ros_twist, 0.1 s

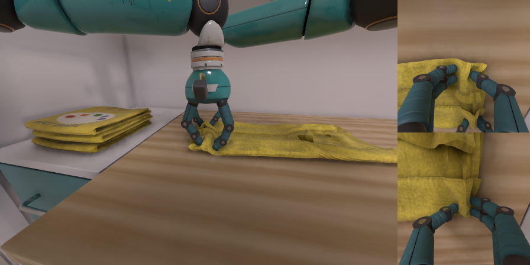R 607 -27 20, -1 4 -100, 13 99 4, 20, tips 0 -18 145, 12 19 146, -12 19 146. L 459 -21 20, -1 -4 -100, 25 97 -4, 22, tips 0 20 145, 12 -20 147, -12 -20 147. Base. Head 0 22. Camera 185 0 151, 93 0 -38, 0 -100 0

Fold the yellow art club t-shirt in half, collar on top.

right_twist: {linear: {x: 0.000, y: 0.000, z: 0.000}, angular: {x: 0.00, y: 0.00, z: 0.00}}
right_gripper: {position: 0.026}
right_thumb: {thumb_x: 0.000, thumb_y: 0.000, thumb_z: 0.000}
right_index: {index_x: 0.000, index_y: 0.000, index_z: 0.000}
right_middle: {middle_x: 0.000, middle_y: 0.000, middle_z: 0.000}
left_twist: {linear: {x: 0.000, y: 0.000, z: 0.000}, angular: {x: 0.00, y: 0.00, z: 0.00}}
left_gripper: {position: 0.004}
left_thumb: {thumb_x: 0.000, thumb_y: 0.000, thumb_z: 0.000}
left_index: {index_x: 0.000, index_y: 0.011, index_z: 0.000}
left_middle: {middle_x: 0.000, middle_y: 0.011, middle_z: -0.002}
cmd_vel: {linear: {x: 0.000, y: 0.000}, angular: {z: 0.00}}
head: {pan: 0.00, tilt: 0.00}
